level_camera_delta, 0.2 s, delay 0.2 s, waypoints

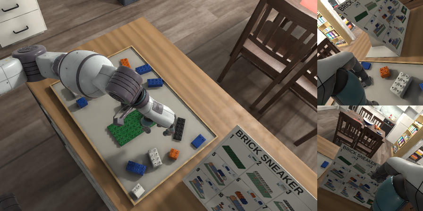R 211 483 -16, 0 100 0, 82 0 57, 119, tips 21 -14 152, 30 130 154, 6 130 155. L 89 768 351, 3 100 -1, -99 3 11, 25, tips 22 -26 153, 23 -89 155, 9 -55 93. Base. Camera 848, 10 85 51, 99 -12 0

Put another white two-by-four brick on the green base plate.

R500501500t500500500 L496517442500449499501t500500500i500500500m500500500 B500500500
